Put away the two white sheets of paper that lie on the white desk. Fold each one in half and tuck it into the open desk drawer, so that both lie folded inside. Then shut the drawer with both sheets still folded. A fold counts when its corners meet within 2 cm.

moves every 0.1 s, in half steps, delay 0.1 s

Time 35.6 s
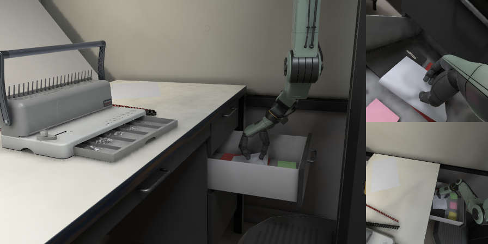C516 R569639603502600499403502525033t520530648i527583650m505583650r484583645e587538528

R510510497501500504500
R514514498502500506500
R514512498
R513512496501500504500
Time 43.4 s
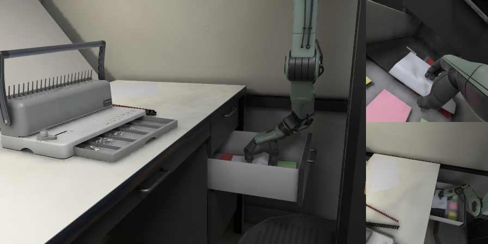C516 R576647602486599505406486532061t520518649i527597650m506600650r484596646e590538534

R504500499i500498500r500496500
Rm500498500r500497500
Rm500498500r500497500
hold
hold
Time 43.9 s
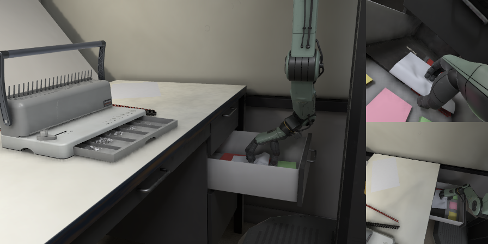C516 R576647602486599505406485531058t520518649i527595650m506596650r484591646e590538535

R500498500502500508500t500497500i500502500m500502500r500503500
R500496500505500515500t500492500i500507500m500507500r500510500
R498496501504500511500t500489500i500510500m500510500r500515500
R496498501t500490500
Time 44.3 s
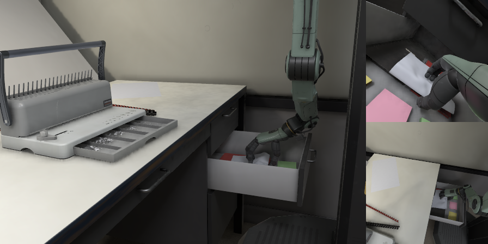C516 R576646602479597507408477531071t520512649i527602650m506602650r484600646e591538537

R492500502i500505500
R492500502499500496500
R492500502498500494500i500501500r500501500
R492500502498500492500
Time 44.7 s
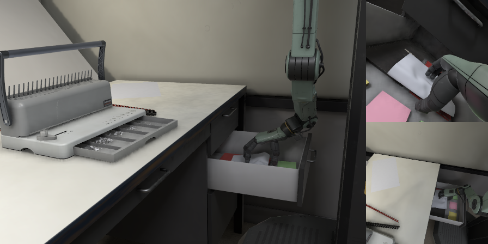C516 R574646602481598506407480531081t520506649i527606650m506606650r484606646e591538536

R492502502497500490500
R492504501496500489500
R494506502496500487500
R496504501496500487500
